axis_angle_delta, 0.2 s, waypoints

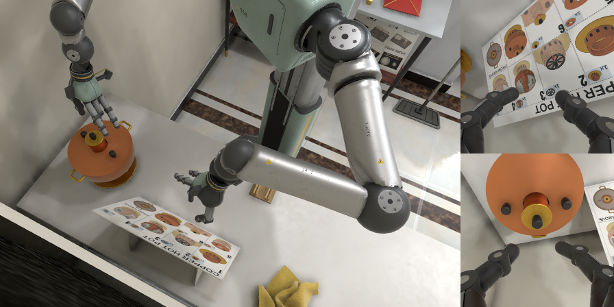R 624 -159 321, 28 14 -95, -39 92 2, 40, tips 0 -30 145, 23 93 136, 0 28 147, -23 94 136. L 495 269 314, 41 -8 -91, 19 98 0, 41, tips 0 30 145, 23 -102 129, 0 -29 147, -23 -100 131. Base. Camera 595 543 1210, -27 -36 -89, -84 55 3

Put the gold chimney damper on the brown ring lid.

right position: -0.4 -0.2 1.3; rotation: -0.35 0.93 0.11 0.3; gripper: 6.4; thumb: 0.0 -1.4 0.0; index: 0.0 0.8 -0.6; middle: 0.0 1.2 0.0; ring: 0.0 0.7 -0.6
left position: 0.1 0.0 0.0; gripper: 4.2; thumb: 0.0 0.0 0.0; index: 0.0 0.0 0.0; middle: 0.0 -0.1 0.0; ring: 0.0 -0.3 -0.3
base: 0.0 0.0 0.0
